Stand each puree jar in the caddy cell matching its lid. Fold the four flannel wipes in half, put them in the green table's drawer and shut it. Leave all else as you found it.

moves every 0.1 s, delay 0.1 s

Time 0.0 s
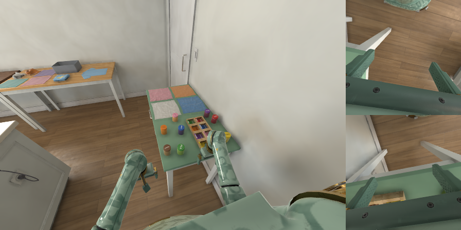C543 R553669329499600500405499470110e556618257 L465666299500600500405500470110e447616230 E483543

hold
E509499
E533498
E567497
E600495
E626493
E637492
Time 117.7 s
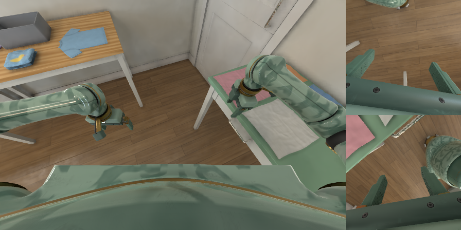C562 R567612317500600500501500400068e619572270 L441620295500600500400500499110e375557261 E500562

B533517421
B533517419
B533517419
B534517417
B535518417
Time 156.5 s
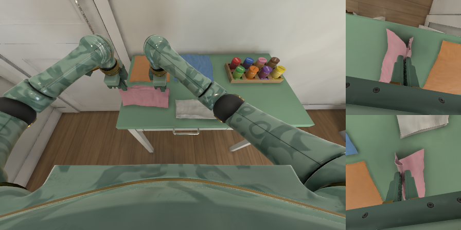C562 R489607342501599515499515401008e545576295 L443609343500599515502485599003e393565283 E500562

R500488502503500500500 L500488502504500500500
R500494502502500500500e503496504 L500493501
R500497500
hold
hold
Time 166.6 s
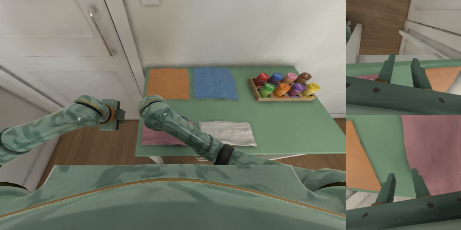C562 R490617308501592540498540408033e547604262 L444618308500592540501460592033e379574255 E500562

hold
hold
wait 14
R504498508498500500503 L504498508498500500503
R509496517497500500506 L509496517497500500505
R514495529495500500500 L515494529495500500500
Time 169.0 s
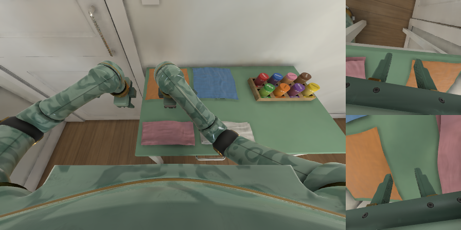C562 R500613329501597526499526403045e547597274 L455614329500597525500475597045e393576275 E500562

R520491540492500500500e527465544 L520490539493500500500
R521491540492500500503e525462541 L521491540493500500503
R521491540493500501500e514465531 L520491540493500500500
R520491540493499501504e501469524 L520491540493499499504
R519491539493499500500 L519491540493499499500
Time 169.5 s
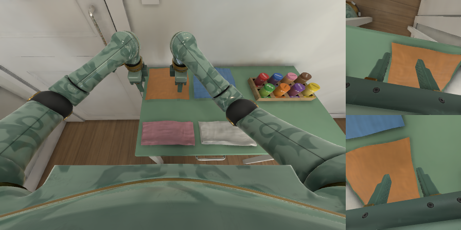C562 R510609350500599511499511401056e557581293 L465610350500599511500489599056e412571293 E500562

R519491538493499500500 L519491539493500500500
R516493531494500500500 L516492532495500500500
R511495522496500500500 L512494523497500500500
R506497512 L505497512
hold
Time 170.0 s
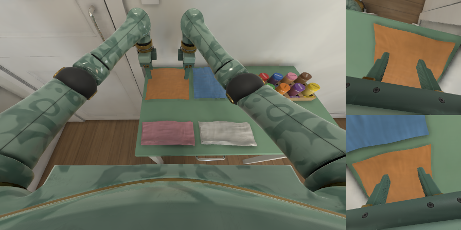C562 R517605365500600500500500400056e552563303 L472607365500600500500500600056e435560304 E500562

hold
hold
R500501499500500500500 L500501500
R500506499e499507500 L500506500e501507501
R500514499e498518501 L500514499499500500500e499517502
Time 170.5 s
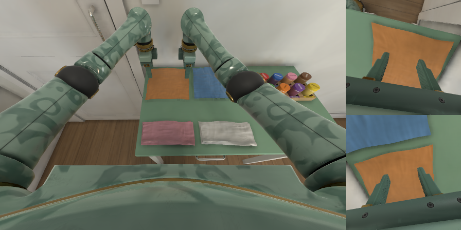C562 R518605367500600500500500400056e552562304 L473607367500600500500500600056e436559304 E500562

R500523500499500500500e499528502 L500523499e497526503
R500528501e500532503 L500528501e495529504
R500527500e501533503 L500527501e493529505
R500522499e503532503 L500522500e492525505
R500518499e504530504 L500518499e490523506
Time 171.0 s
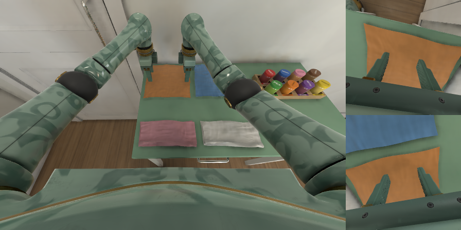C562 R518608363500600499500499400056e552565300 L473609363500600499500501600056e435561302 E500562

R500512500501500500500e505527506 L500512499e488519507
Re505515504 L499504499e490508505
R500499499 L500498499501500500500
hold
hold
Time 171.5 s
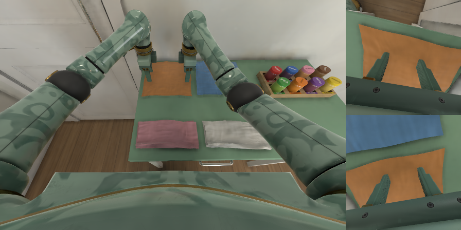C562 R518605360500600500500500400056e554568299 L473606359500600500500500600056e430560301 E500562

hold
R499504504 L499505503
R498507507 L498507506499499500500
R498508510500499500500 L497509507
R498509510 L497509508
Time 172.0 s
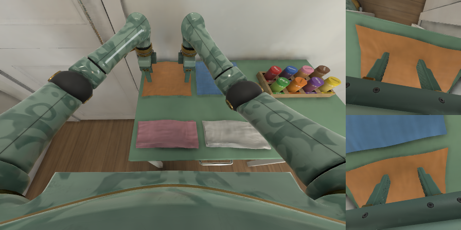C562 R517607362500600500500500400056e553567300 L472608361500600499499501600056e432561302 E500562

R498509510 L498509508
R498509510 L498509508
R498509510500499500500 L497509508500499500500
R498508509 L497509507
R499506507 L498507505
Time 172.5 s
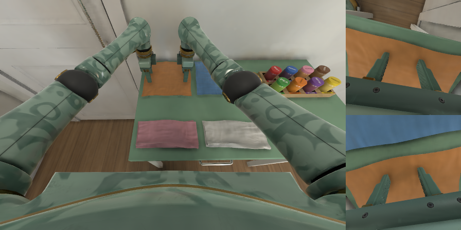C562 R516612367500600499502499400056e548560302 L471613365500600499498501600056e436560302 E500562

R500505503 L500505502
R500505501 L500504500
R500505500 L500505499
R500503499500500500503
R500503499500500500503
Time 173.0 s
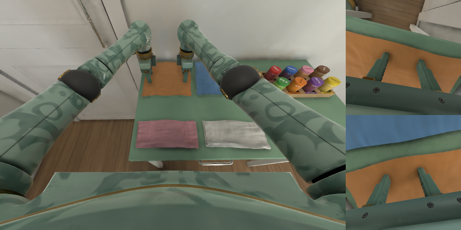C562 R516614369500600500502500400056e545557303 L471616367500600499498501600056e438561303 E500562

R500503500
R500503500500500500497
hold
hold
L500504500
L500505500
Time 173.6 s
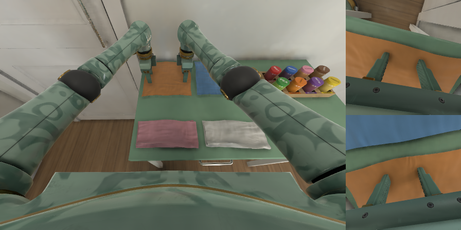C562 R516614369500600500502500400055e546557303 L471616367500600500498500600056e438561303 E500562

hold
R500503500499500500503
hold
hold
R500503500
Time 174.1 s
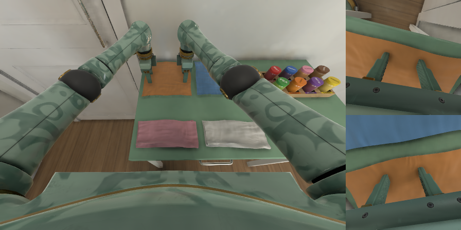C562 R516614369500600500502500400057e545557303 L471616367500600500498500600056e438561303 E500562

hold
hold
R500503500500500500490 L500505499500500500491
R500503500500500500490
hold
L499505500
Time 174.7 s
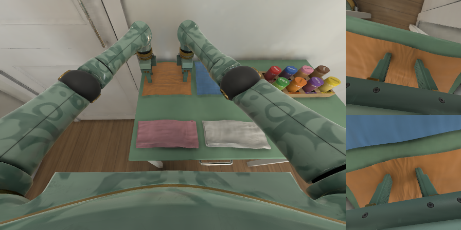C562 R516614369500600501502501400048e545557303 L471616367500600500498500600048e438561303 E500562

hold
R500503499499500500493 L499505500499499500493
hold
hold
L499505499500500500500
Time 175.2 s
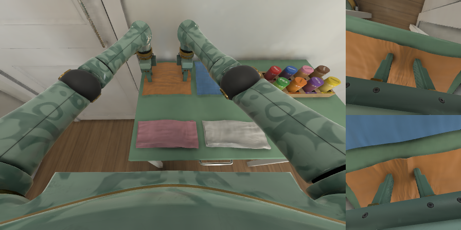C562 R516614369500600500502500400042e545557303 L471616367500600499498501600041e438560303 E500562

hold
hold
R500500500500500500500 L500500500500500500503
hold
hold
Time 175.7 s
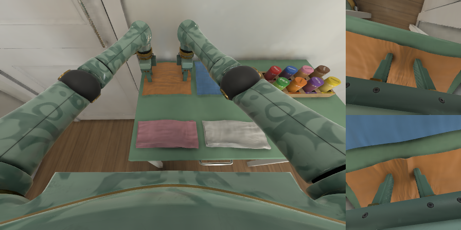C562 R516614369500600500502500400041e545557303 L471615367500600500498500600044e438561302 E500562

R500500499500500500503
hold
R500500500500500500497 L500500500500500500497
R500501500 L500501500
R500502499 L500502500
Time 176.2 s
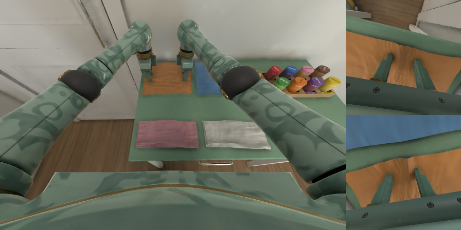C562 R516614369500600500502500400041e545557303 L471616367500600500498500600041e438561302 E500562

R500502499500500500503 L500502499500500500503
hold
hold
R500502499500500500490 L500503500500500500490
R500502499500500500490 L500503500500500500490
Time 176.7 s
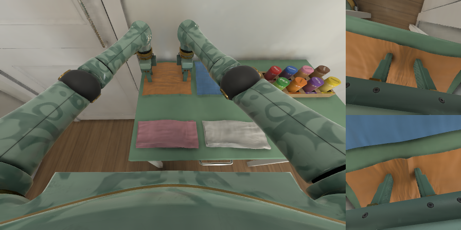C562 R516614369500600500502500400039e545557303 L471616367500600500498500600044e438561303 E500562

hold
R500502500499500500503
R500502500500500500493 L499502500500500500493
R500502500500500500490
hold
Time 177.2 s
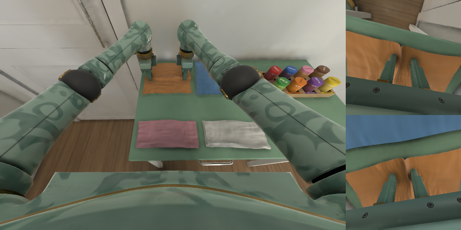C562 R516614369500600501503501400027e545557303 L471616367500600500498500600028e438560303 E500562

R500502500500500500503
hold
R500502500500500500490 L500503500500500500490
R500502499500501500490 L500503500500500500490
L500502500500500500503
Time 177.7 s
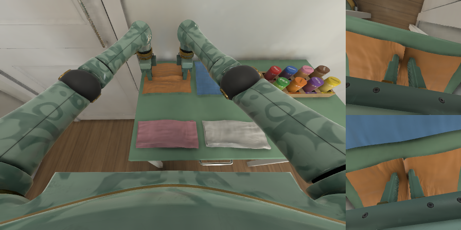C562 R516614369500600500503500400020e545557303 L471616367500600500498500600019e438561303 E500562

hold
hold
R500502500500500500493 L500503499500500500490
L500503499500500500490
hold
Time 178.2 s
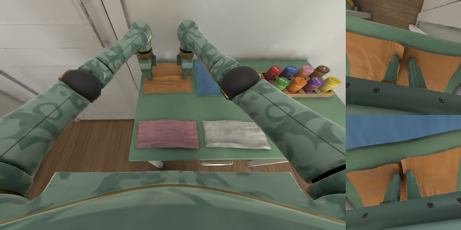C562 R516614369500600501502501400013e546557303 L471616367499600500498500600013e438561303 E500562

hold
R500502500499500500494 L499502501500500500495
hold
R501502500500500500503
L499503500500499500503
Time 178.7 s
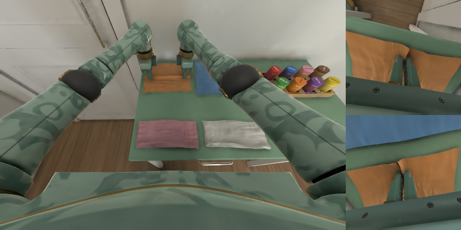C562 R516614369500600500502500400005e545556303 L471616367499600500498500600006e438561303 E500562

hold
L499503500500500500500
hold
hold
R500500500 L500500500
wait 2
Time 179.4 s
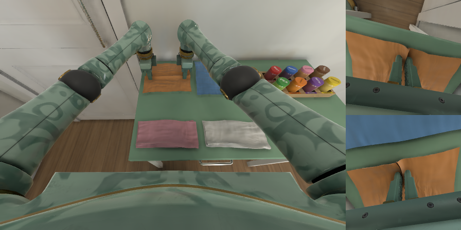C562 R516614369500600500502500400007e545557303 L471616367500600500498500600007e438561303 E500562

hold
hold
R500500500500500500495 L500500500500500500495
hold
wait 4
R500496499 L500496500
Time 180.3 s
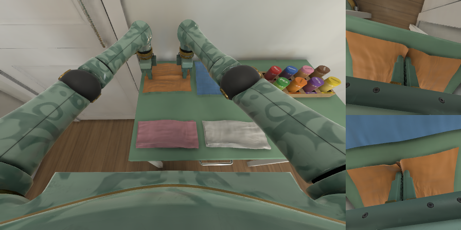C562 R516614369500600500502500400003e545557303 L471616367500600500498500600002e438560303 E500562

R501491499 L500491500
R501485499 L499485499
R501481498 L499481498
R501479497 L500479497
R501480495 L500479496500500500500
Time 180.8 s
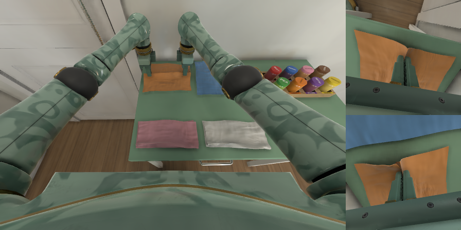C562 R516607369500600500502500400003e547557303 L471609366500600500498500600002e436559303 E500562

R500481493501500500500 L500480494501500500500
R500481492503500500500 L499481493503500500500
R501482491504500500500 L500482491504500500500
R501482490505500500500 L500483490505500500500
R501483489506500499500 L500483489506500500500
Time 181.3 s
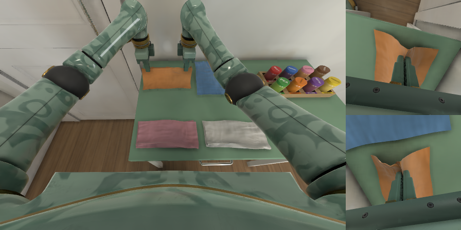C562 R516598365499600505502505400003e551562302 L471599363500600505498495600002e431558303 E500562

R501483489506500499500e513509498 L500484489505500500500
R501484488505500500500e519503500 L500484489505500500500
R501484488505500500500e522498502 L500484489505500500500
R500484488505500500500e523495503 L500483488505500500500
R500484488505500500500e523492504 L500484488505500500500
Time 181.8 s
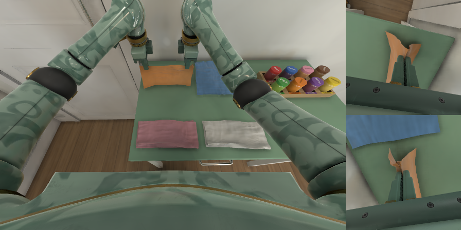C562 R517590360500599515502515401003e558566301 L471592359500599514498486599002e422558301 E500562

R501486490504500500500e519491504 L499487491504500501500
R501490493e514492503 L500490493503500501500
R500495496e507495502 L500495496
R500498499500500500500e503498501
Re501499500
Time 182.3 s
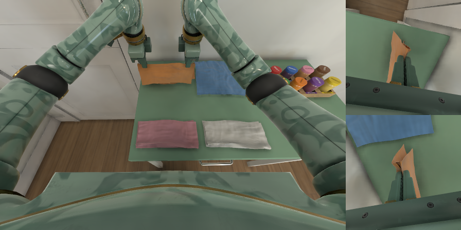C562 R517584355500598521502521402003e567563302 L471586354500598521498479598002e418555300 E500562

hold
L500499499
hold
hold
hold
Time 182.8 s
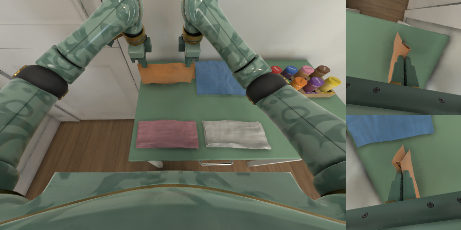C562 R517584356500598521502521402003e567563302 L471586354500598520498479598002e418555300 E500562

hold
hold
hold
hold
hold
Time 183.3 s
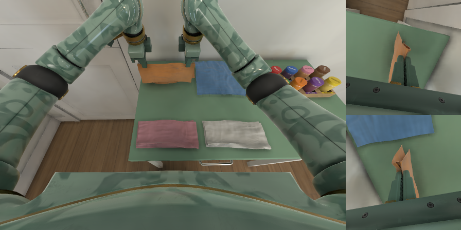C562 R517584356500598521502521402003e567563302 L471586354500598521498479598002e418555300 E500562

hold
hold
hold
hold
hold
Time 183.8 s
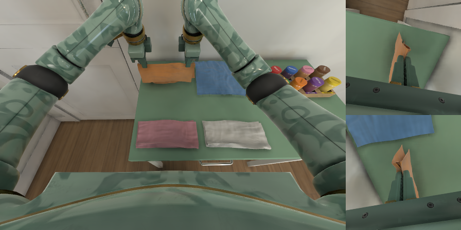C562 R517584356500598521502521402003e567563302 L471586354500598521498479598002e418555300 E500562

hold
R500501496501500500500 L500501496501500500500
R501503492502500500500e511502498 L500503492503500500500
R501505487504500500500e518501497 L500505487504500500500
R501506483504500500500e521500497 L501507484504500500500
R501508482504500500500e521501496 L501508483504500500500
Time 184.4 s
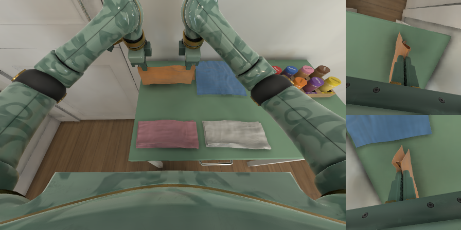C562 R517586352500597525502525403003e571563302 L471588351500597525498475597002e415557299 E500562

R502509482504500500500 L501509483505500501500
R501510483505500501500 L500509484505500501500
R501511483505500500500 L500511484505500500500
R501512484505500500500 L500512485505500500500
R501513486505500500500 L500513486506500500500
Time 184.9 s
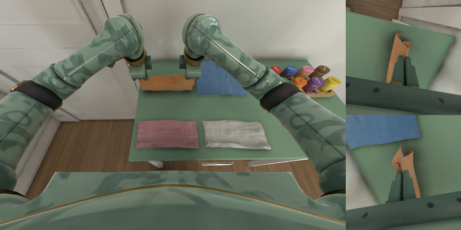C562 R517591343499594533502533406003e579567298 L472593343500594533498467594002e410563295 E500562

R501513486506500500500 L500513486506500500500
R500513486506501500500 L500513486506500501500
R500513486506501500500 L500513486505500501500
R501513486506500499500 L500514486505500500500
R501512486505499499500 L500513486505500500500
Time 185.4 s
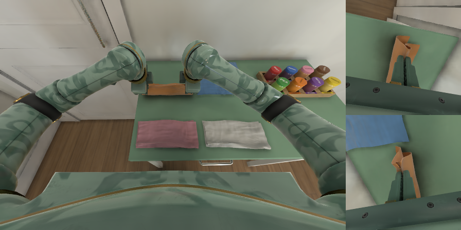C562 R518598336499590543501543410003e582574293 L472599336499590543498457590002e407569290 E500562

R500512485505500500500 L500512486505500501500
R500511484505500500500 L500511485505500501500
R501511483504500500500 L500511483504500500500e497513488
R501510483503500500500 L500510483504500500500
R501510483503500500500 L500510483504500500500
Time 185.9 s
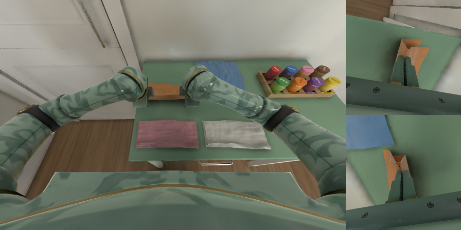C562 R518604329499587550502550413003e585580288 L472605329499587550498450587002e405575284 E500562

R501509483504500500500 L500510483503500500500
R500509483504500500500 L500510483503500500500
R500509483503500499500 L500509483503500501500
R501510483503500499500 L500509483504500501500
R501508486503500500500 L500508486
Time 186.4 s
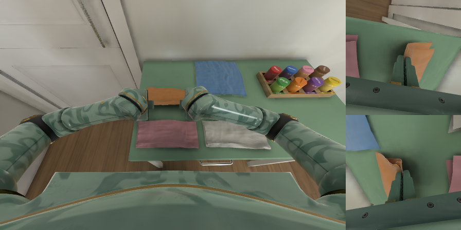C562 R518609320499583555502555417003e587585283 L473611319499583556499444583002e403581278 E500562

R500505490 L500506490502500500500
R500502495501501500500 L500503494
R500501498
hold
hold
